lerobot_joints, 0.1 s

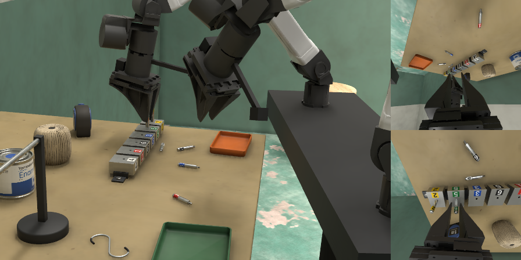R joints 19 42 72 57 96 37, 480 -150 60, 17 -6 -98, 33 94 0, 18. L joints 29 -3 121 26 74 -21, 358 97 143, 36 -52 -78, 82 57 0, 24. Camera 419 1121 461, -4 -95 -32, -100 2 4
{"right_j1.pos": 18.6, "right_j2.pos": 42.4, "right_j3.pos": 72.1, "right_j4.pos": 57.4, "right_j5.pos": 96.2, "right_j6.pos": 37.3, "right_grip.pos": 23, "left_j1.pos": 29.2, "left_j2.pos": -3.4, "left_j3.pos": 121.0, "left_j4.pos": 26.1, "left_j5.pos": 74.0, "left_j6.pos": -20.9, "left_grip.pos": 32}

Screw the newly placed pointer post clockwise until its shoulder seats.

{"right_j1.pos": 19.4, "right_j2.pos": 42.4, "right_j3.pos": 72.1, "right_j4.pos": 56.1, "right_j5.pos": 92.5, "right_j6.pos": 13.0, "right_grip.pos": 23, "left_j1.pos": 29.2, "left_j2.pos": -3.4, "left_j3.pos": 121.0, "left_j4.pos": 26.1, "left_j5.pos": 74.0, "left_j6.pos": -20.9, "left_grip.pos": 32}
